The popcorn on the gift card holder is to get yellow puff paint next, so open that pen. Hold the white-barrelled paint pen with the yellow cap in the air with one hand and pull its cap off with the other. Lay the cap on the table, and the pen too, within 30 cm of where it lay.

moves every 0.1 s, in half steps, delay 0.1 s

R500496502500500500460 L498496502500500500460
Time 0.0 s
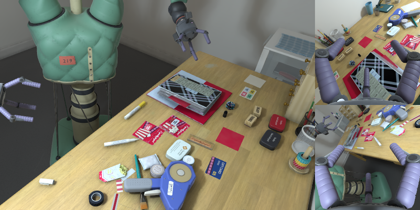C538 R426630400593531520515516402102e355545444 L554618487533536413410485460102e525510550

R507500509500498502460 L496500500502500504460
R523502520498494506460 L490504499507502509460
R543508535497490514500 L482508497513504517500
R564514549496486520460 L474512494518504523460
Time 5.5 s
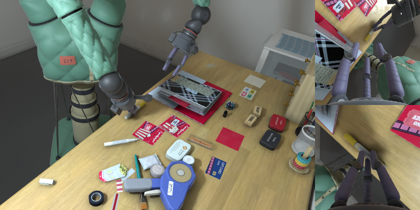C538 R494673456530584546550527418016e428553454 L526636478457581460441441444044e531508533

R495434490500514500500 L449510456
R492422477500520500500 L440514447
R488418467500524500500 L434514443
R487424457500524500500 L438514445
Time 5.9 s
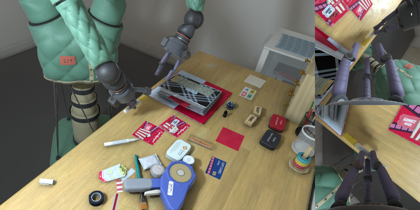C538 R494663453533584543543527414016e425546455 L518639470457581460441441444044e531509529

R486436453500522500500 L444512450
R487454459500518500500 L457510461
R488468467500514500500 L468506472
L481500487
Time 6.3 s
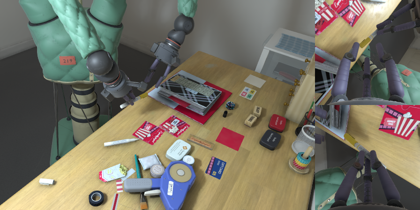C538 R492653446538584539532527409016e418538455 L510641462457581460441442444044e530511521

R495490492 L490498495
hold
hold
R498496502
hold
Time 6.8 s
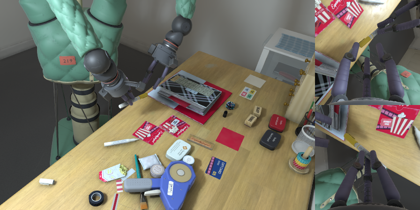C538 R491652444539584538530527409016e417537454 L508642460457581460441441444044e530512519

L496500500500500502494
L492508495
L487520491
L483530487
L483534485498498500500
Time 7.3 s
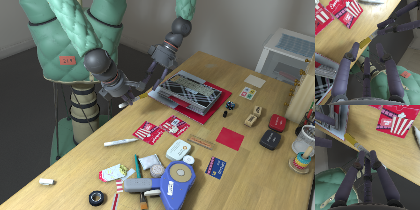C538 R491652444539584538530527409016e417537454 L507644459457581460442441444039e531515517

L485532487
L487526491
L490518493
L492512497
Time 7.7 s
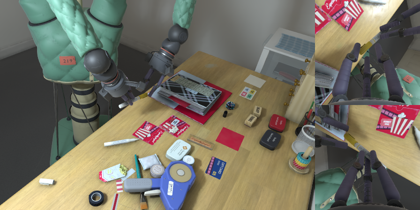C538 R491652444539584538530527409016e417537454 L505650457457580459442440444038e532519513

L494508498
L496504500500500500462
hold
hold
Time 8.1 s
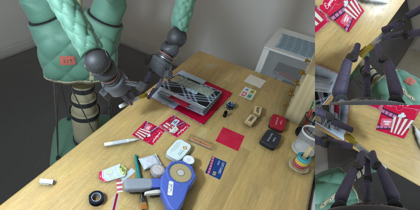C538 R491652444539584538530527409016e417537454 L504652456457580459442440444038e533521512

L498498502
hold
hold
hold
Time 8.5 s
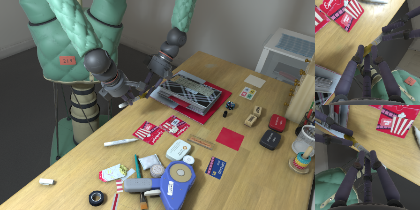C538 R491652444539584538530527409016e417537454 L504652456457580459442440444019e533521512

hold
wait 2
L502496506
L507496511
L517498519
